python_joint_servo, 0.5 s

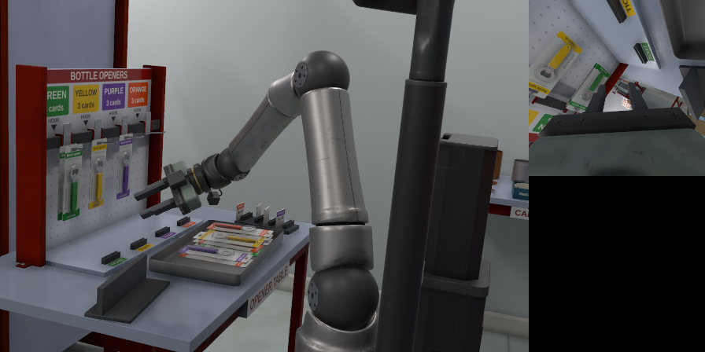R joints 54 20 14 112 78 53 12, 552 -227 919, 80 38 -47, -60 50 -62, 40. Torso joints 340. Base. Camera -153 1003 1279, 32 -93 -19, -94 -34 7
arm.servo_j([0.950, 0.352, 0.236, 1.957, 1.357, 0.919, 0.214])
arm.gripper.move(0.040)
torso.move(0.340)
base.move(0.000, 0.000, 0.000)

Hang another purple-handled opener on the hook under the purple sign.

arm.servo_j([0.963, 0.375, 0.157, 1.780, 0.722, 1.057, -0.356])
